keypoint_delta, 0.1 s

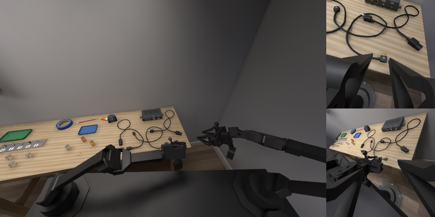R 206 487 394, -70 56 44, 65 23 73, 66. L 40 649 453, -24 67 70, 96 6 27, 32. Camera 720, 0 61 79, 100 0 0

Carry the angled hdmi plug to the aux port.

R500500500 L506514502502506496494506491
